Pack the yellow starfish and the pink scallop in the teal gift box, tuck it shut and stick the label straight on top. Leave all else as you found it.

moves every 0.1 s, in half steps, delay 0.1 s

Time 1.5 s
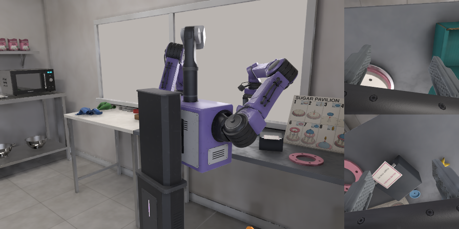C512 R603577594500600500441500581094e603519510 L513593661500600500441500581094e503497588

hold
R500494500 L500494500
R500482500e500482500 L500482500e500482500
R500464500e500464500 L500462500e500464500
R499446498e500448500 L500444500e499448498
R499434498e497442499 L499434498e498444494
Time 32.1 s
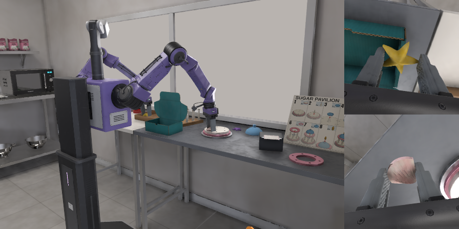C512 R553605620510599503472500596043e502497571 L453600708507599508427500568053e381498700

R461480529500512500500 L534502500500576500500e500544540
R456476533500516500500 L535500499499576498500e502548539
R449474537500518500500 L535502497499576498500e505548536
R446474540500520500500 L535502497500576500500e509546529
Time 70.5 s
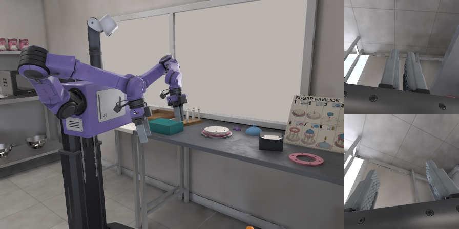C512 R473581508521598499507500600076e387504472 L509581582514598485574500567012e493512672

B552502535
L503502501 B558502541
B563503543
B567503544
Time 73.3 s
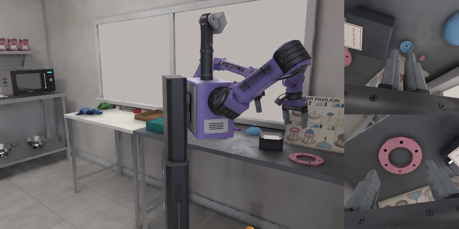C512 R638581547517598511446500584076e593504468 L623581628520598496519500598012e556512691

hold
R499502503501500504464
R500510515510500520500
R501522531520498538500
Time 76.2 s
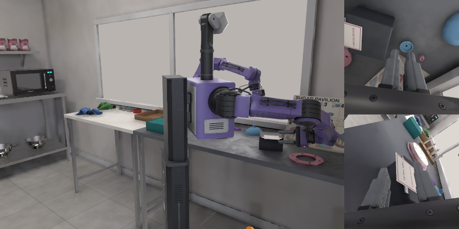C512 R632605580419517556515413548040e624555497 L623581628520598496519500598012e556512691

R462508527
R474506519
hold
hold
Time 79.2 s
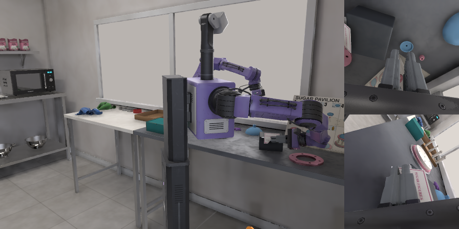C512 R624608582419517556515413548004e624556494 L623581628520598496519500598012e556512691

hold
hold
R495476491
R493450483
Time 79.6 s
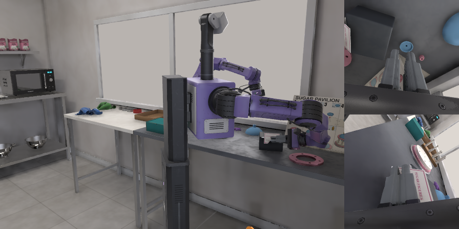C512 R624608581419517556515413548004e624556494 L623581628520598496519500598012e556512691

R486422475
R479410473
R472418477
R468434485
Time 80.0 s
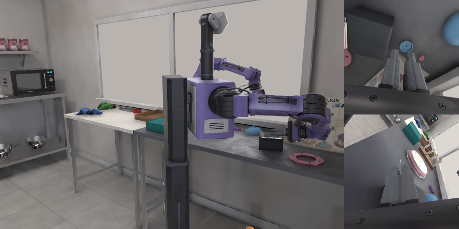C512 R622596578420518557515413548004e622549487 L623581628520598496519500598012e556512691

R477462493
hold
hold
hold
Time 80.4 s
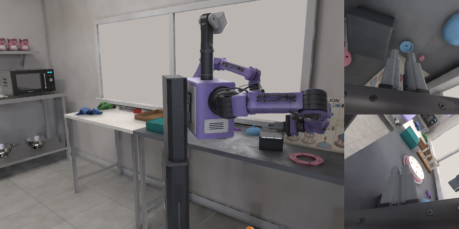C512 R618589576419517557515413548004e620544482 L622581628520598496519500598012e556512691

hold
hold
hold
R499500503
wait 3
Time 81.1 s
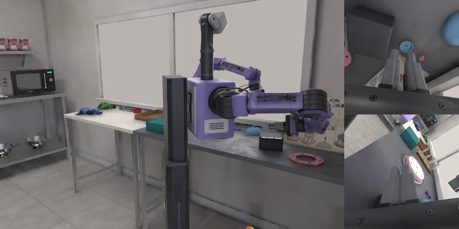C512 R618589576419517556515413548004e620544483 L623581628520598496519500598012e556512691

B499500499
B495500496
B488500491
B480500487
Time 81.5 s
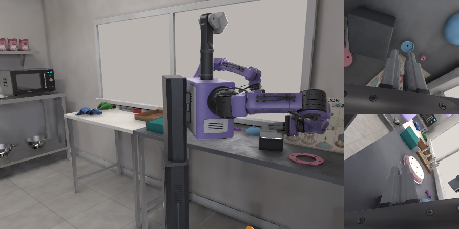C512 R617590575420517558516413548004e619544482 L623582627520598496521500598012e556512691

B471500485
B463500482
B455500476
R497498499 B448500469
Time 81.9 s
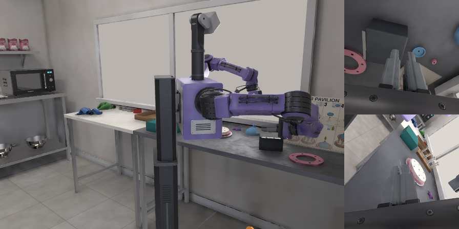C512 R605589567425517563519413546004e601544474 L614582618520598494528500596012e554512687

R497498499500502500500 L497498499 B442501463
L497498497 B438501457
R497498499 B434501453
B430501450
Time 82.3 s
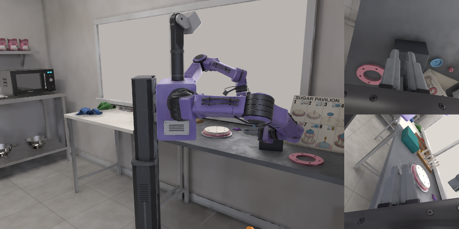C512 R579589555434517573525413543004e566544464 L595581605519598492540500592012e545511682

B428502446
B427502442
B426503441
B427503442
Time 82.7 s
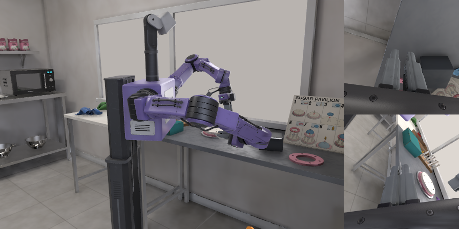C512 R547589545446517582532413539004e520544457 L569581592517598489553500585012e532511676

B429503443
B432502447
B436502449
B441502452
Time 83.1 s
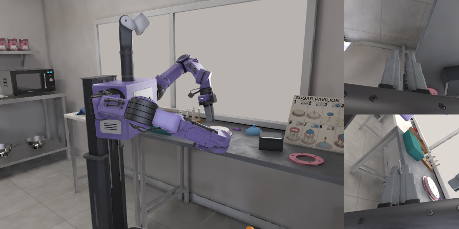C512 R513589541459517590537413533004e473544458 L543581583516598487566500575012e519511671

B446502456
B452501463
B460501468
B468501474
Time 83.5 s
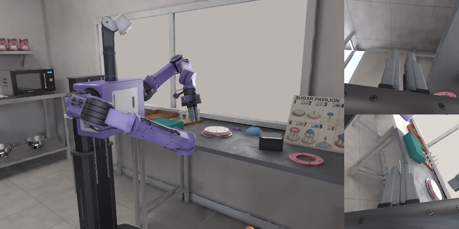C512 R488589540470517594541413529004e436544463 L523581579514598485574500567012e509511669

B476500480
R504502499 L504502499 B485500489
R504502501500498500500 B493500494
R504502501 L504502501 B498500501
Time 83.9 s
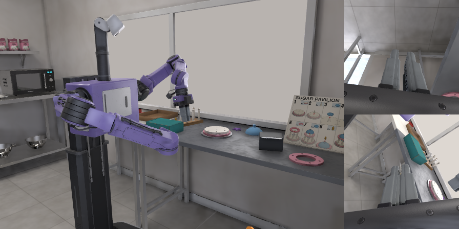C512 R478589541475517595542413527004e420544467 L514581578513598484578500563012e504511669

B499500510
B499500520
B498500529
L499498504 B497500537
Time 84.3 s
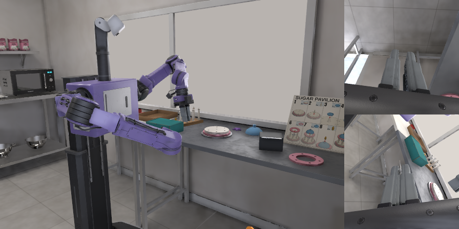C512 R480589544471517594541413528004e423544468 L515582582514598485575500566012e502512672

B496500545
R501500502 B495500553
L499500503 B495500560
B494500566
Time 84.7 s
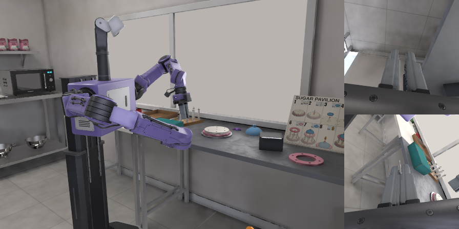C512 R484589556458517589537413534004e437544472 L514582598515598487566500575012e490512684

B494500571
B493500576
R499500503 B493499580
B493499583
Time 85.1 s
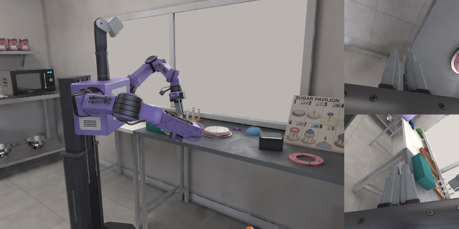C512 R488589575441517579529413541004e458544483 L508582623518598490549500587012e468512701

B493499585
B492499586
R500498500 B492499587
B492499587
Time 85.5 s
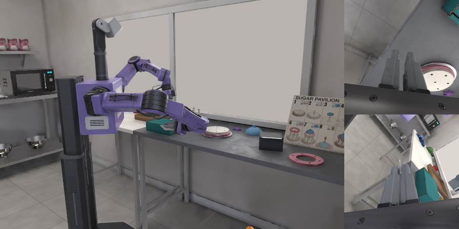C512 R487590598423517562518413546004e480544501 L495582649520598495526500597012e437512715

B493499586
B493499583
L500500500 B493499579
B493500575
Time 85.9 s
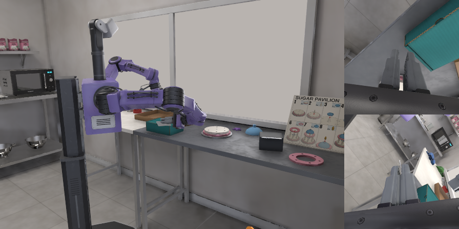C512 R481589619411517541506413550004e498544524 L476582671521598500502500600012e404512721

R499500498 B494500570
B494500565
B495500559
B495500552
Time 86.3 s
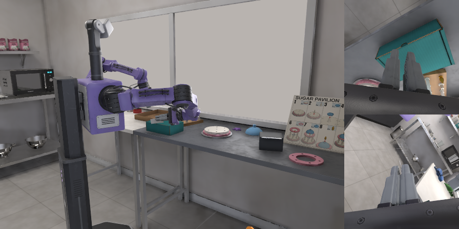C512 R472589635404517523496413550004e508544546 L457582685520598504482500598012e375512720

B496500544
R501500497 B497500536
L501500497 B498500528
L504500499 B498500519
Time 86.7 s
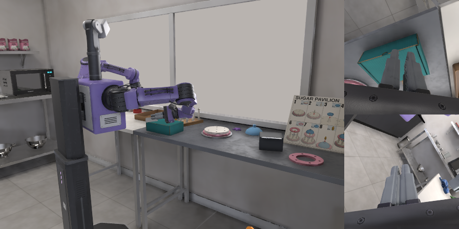C512 R465589644402517511490413549004e512544561 L444581691520598506470500595012e357512715

B499500510
R501500497
hold
L502500499
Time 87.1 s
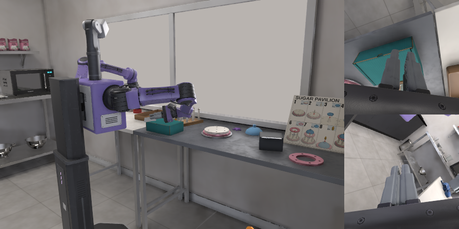C512 R464589646402517509489413549004e513544565 L442581693520598507468500595012e352512714

hold
hold
hold
R506502527498512501500 L523504512499492503503
R517504560498528501500 L550508524497484505500
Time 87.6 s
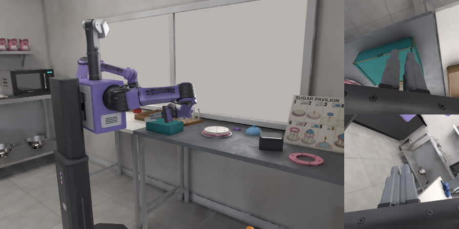C512 R464589645402517509489413549004e513544565 L442581693519598507468500595012e353511714

R529506604496548501500 L585514543494474508500
R543508637496564501500 L611518553493466511500e622484489
R550510660494574502500 L629522562492460513500e641498483
R555510669494580500500 L638522566492458513500e652514477
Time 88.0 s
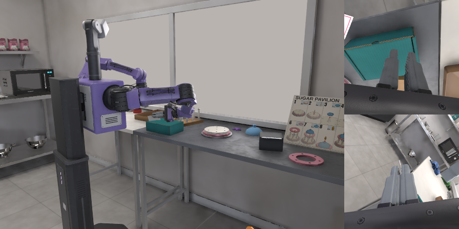C512 R468590663407517534503414552004e512545568 L456584700513599506454501589015e366508713

R558512671494582500500 L641524569492456513500e656530468
R557510660494580500500 L641522567491456511500e656546462
R548520632492566502500 L627526558491460511500e644560457
R539532597487550506500 L610532543492464509500e626568454
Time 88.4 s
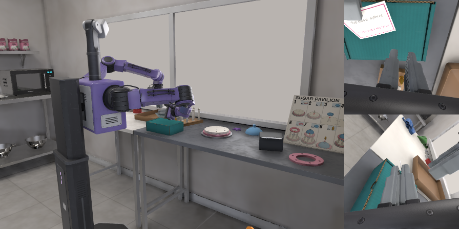C512 R477592690430518569526417548004e511548575 L479587711503600502433500574015e392512708

R524542555481530512500 L576546520495476506500e590562465
R512546526476516516500 L546556500
R502538508471506522500 L521560487
R497526499470502524500 L509554482
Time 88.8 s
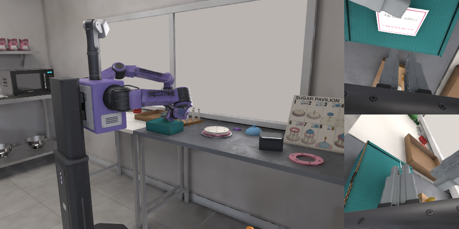C512 R481599700442522578540424551004e509551581 L491595715499600499424500565015e410522702

R497514499476500518500 L502538487
L502520493
hold
hold
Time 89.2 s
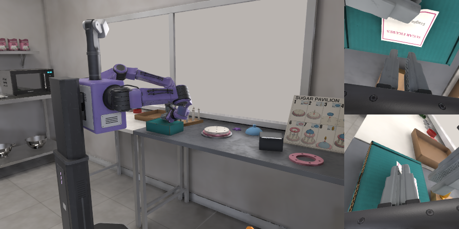C512 R480602700440526575547436560004e508549584 L492601713500600500424500564015e412525702

hold
R499502498492500507500 L495516491
R499506498485500513500 L489532485
R499508498478500517500 L486542481
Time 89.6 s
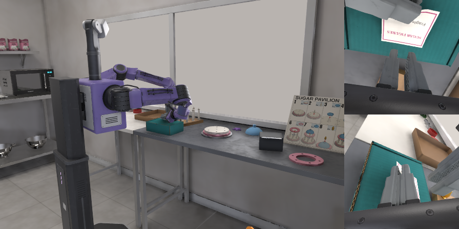C512 R480602700439527575548438562004e507548584 L492603712500600500424500565015e412525702

R497510499478500517500 L487540485
L491534490
R500504500492500507500 L494528494
R500500500 L499520496
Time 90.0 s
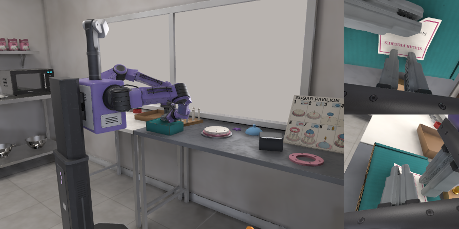C512 R480603700437530572553449568004e506547587 L490609710500600500424500565015e411526702

L499514498
L499508498
hold
hold
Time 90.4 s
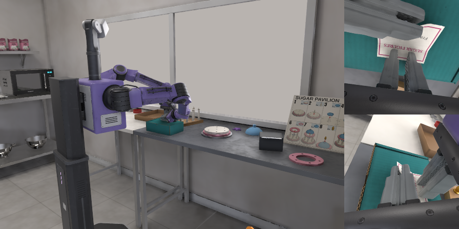C512 R480603699437530571553450568004e506547587 L490610710500600500424500565015e412526703

hold
hold
R501500502
hold
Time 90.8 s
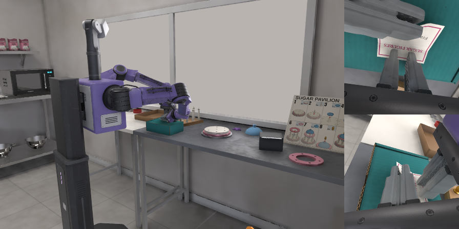C512 R480603700437530571553450568004e506547587 L490610710500600500424500565015e412526703

hold
hold
R501500502500500500510
R501502502500500500509
